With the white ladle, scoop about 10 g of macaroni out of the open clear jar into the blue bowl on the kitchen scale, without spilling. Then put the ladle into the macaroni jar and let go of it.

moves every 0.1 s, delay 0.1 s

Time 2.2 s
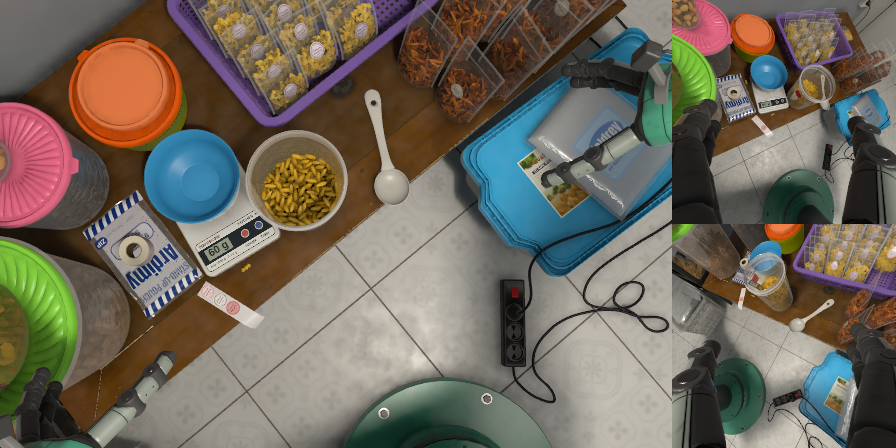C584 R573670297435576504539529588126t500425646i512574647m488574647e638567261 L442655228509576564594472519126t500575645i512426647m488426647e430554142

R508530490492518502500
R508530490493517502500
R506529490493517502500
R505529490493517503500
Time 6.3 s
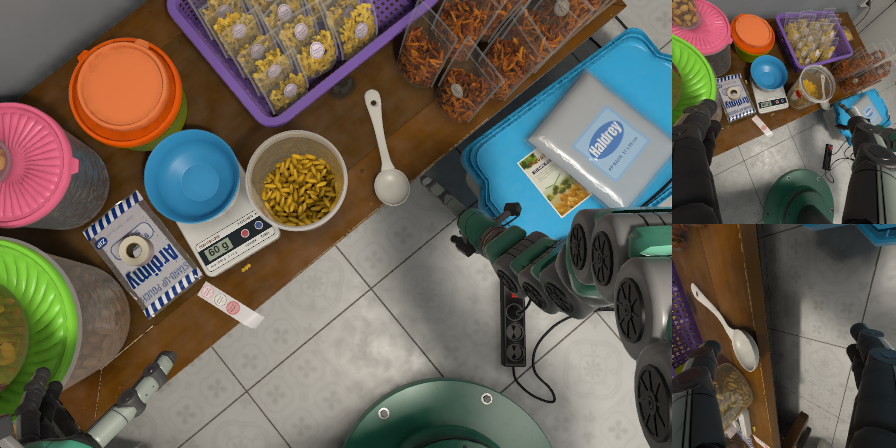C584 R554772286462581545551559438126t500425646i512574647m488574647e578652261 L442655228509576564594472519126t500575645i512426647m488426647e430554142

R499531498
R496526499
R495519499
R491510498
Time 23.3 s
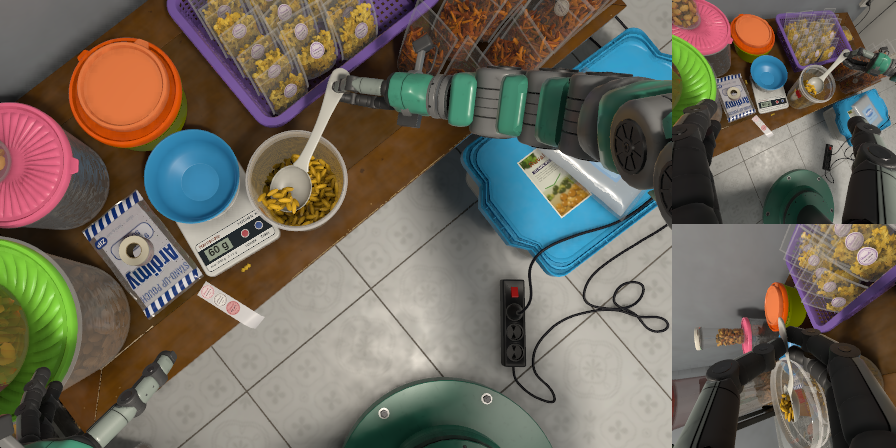C584 R507712328413544522546589504000t500495643i512507647m488510648e582627285 L442655228509576564594472519126t500575645i512426647m488426647e430554142

R507509513485501508500
R503508507485500508500
R503508504485500508500
R502506503487501506500
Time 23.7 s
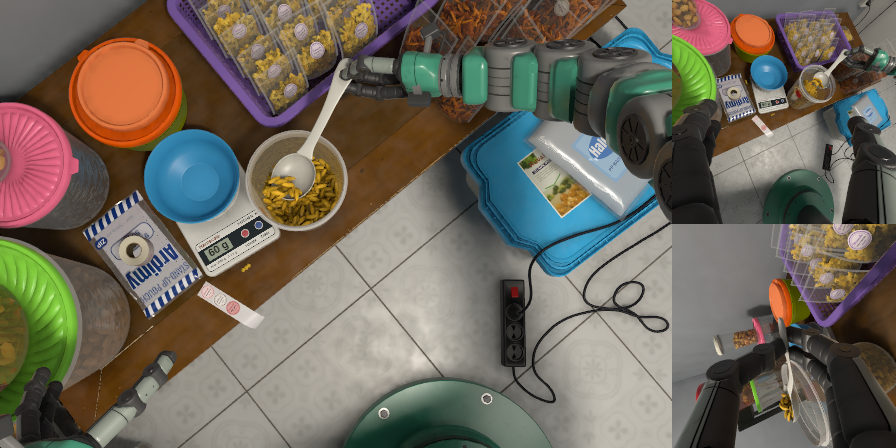C584 R509716332408538513536592484000t500495643i512507647m488510648e588639288 L442655228509576564594472519126t500575645i512426647m488426647e430554142

R501505500491501504500
R500502500495500503500
hold
R500500501500501500500
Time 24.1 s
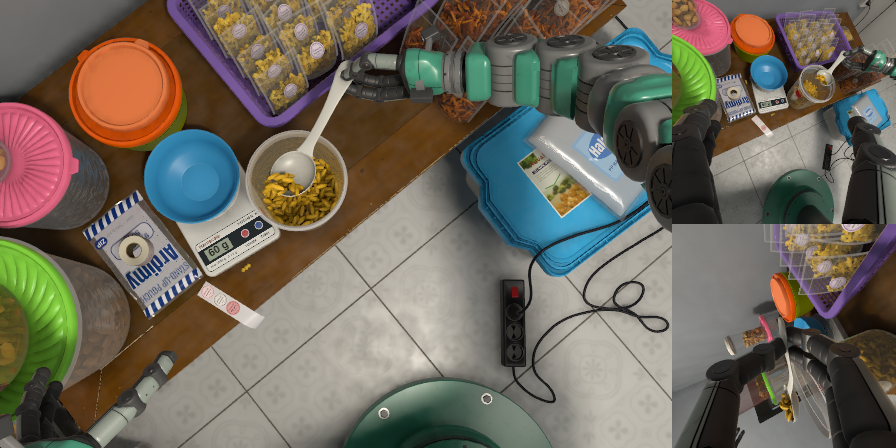C584 R509717332407535510532592475000t500495643i512507647m488510648e590644288 L442655228509576564594472519126t500575645i512426647m488426647e430554142

R500500500
hold
hold
hold
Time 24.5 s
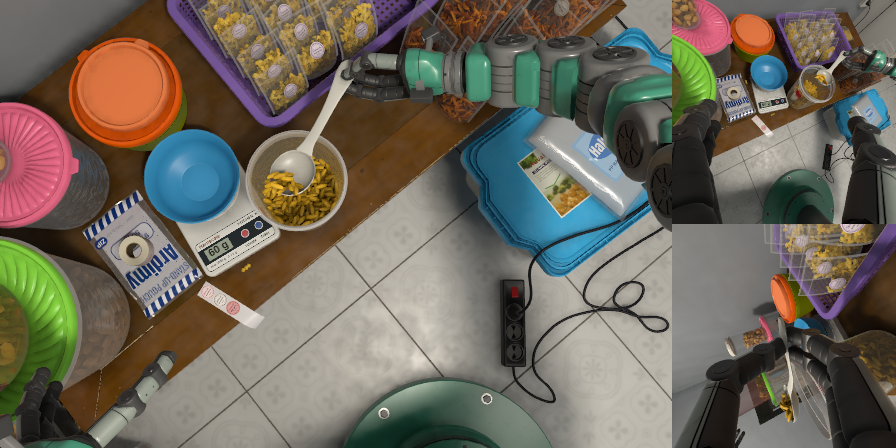C584 R509717332407535511532592475000t500495643i512507647m488510648e590643288 L442655228509576564594472519126t500575645i512426647m488426647e430554142

hold
hold
hold
hold
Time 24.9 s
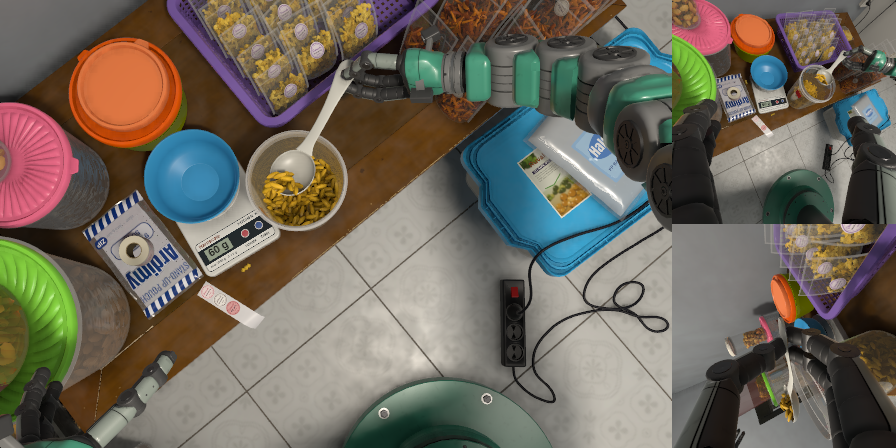C584 R509717332407535511532592475000t500495643i512507647m488510648e590643288 L442655228509576564594472519126t500575645i512426647m488426647e430554142

R496499500502500503500
R491497501504500505500
R485496501507501508500
R479494501509501510500
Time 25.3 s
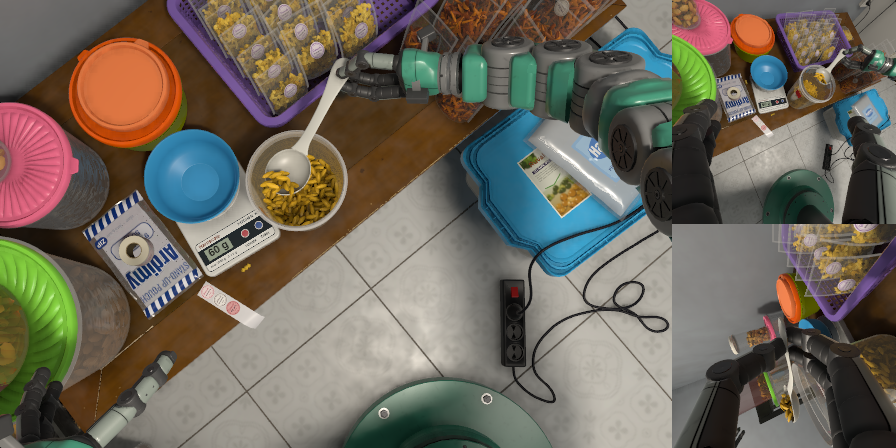C584 R506715332405528513526595481000t500495643i512507647m488510648e588647287 L442655228509576564594472519126t500575645i512426647m488426647e430554142

R471492501510500508500
R463489503511499505500
R456484505512499502500
R453483507512499499500
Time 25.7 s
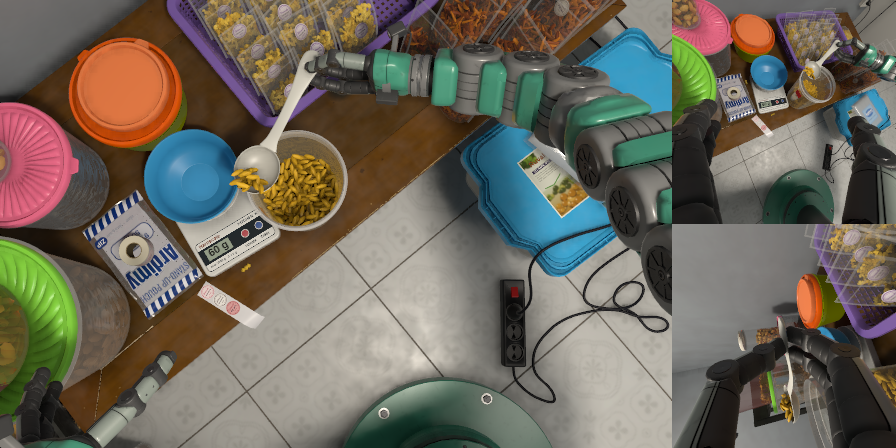C584 R491710334403519515518598497000t500495643i512508647m488510648e580652284 L442655228509576564594472519126t500575645i512426647m488426647e430554142

R456487507512499496500
R459490506513500495500
R465496506515501492500
R468500505516501490500
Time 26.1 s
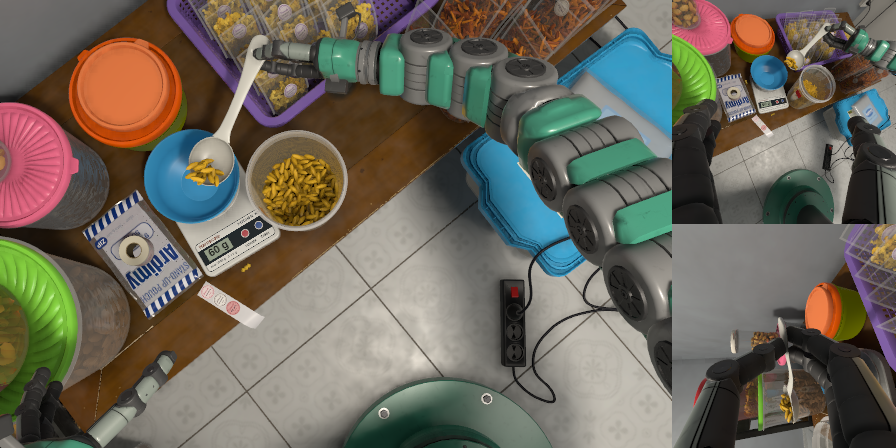C584 R473706337404523518526595516000t500495643i512507647m488510648e567651282 L442655228509576564594472519126t500575645i512426647m488426647e430554142

R470501504516501489500e468488491
R471501501516502490500
R476498496516502490500
R483494491517501491500 L500500500
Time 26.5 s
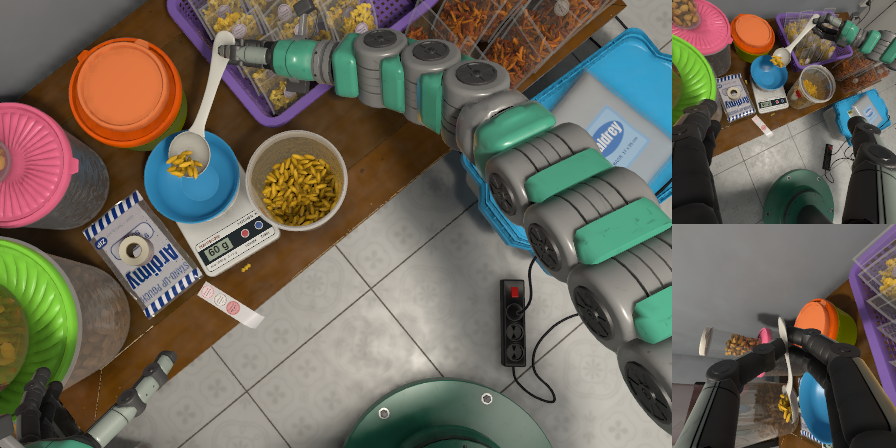C584 R462706337409532526539584537000t500495643i512508647m488510648e556646279 L442655228509576564594472519126t500575645i512426647m488426647e430554142

R487491486517501491500
R490493481517501491500
R491493479517500491500e491477485
R490491478517500491500
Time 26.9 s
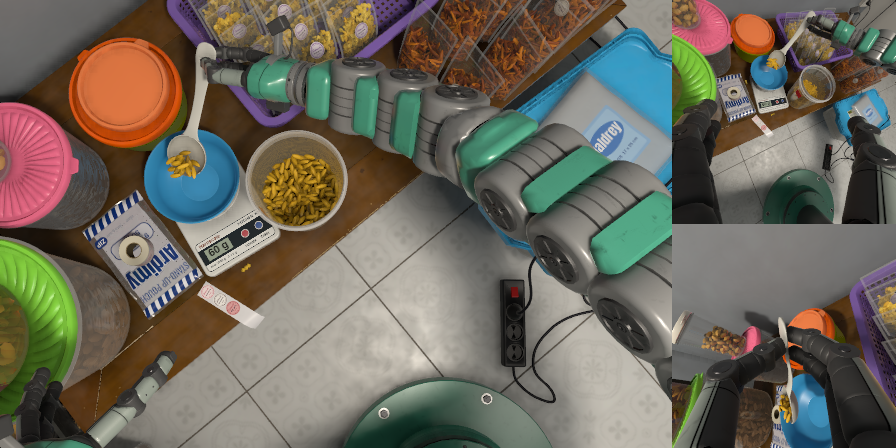C584 R457703330413535535549567556000t500495643i512508647m488510648e551636274 L442655228509576564594472519126t500575645i512426647m488426647e430554142

R489492476516500491500
R488493475515499492500e486485478 L500500500
R491494481512499494500e481484483
R494496488508500496500e481485488
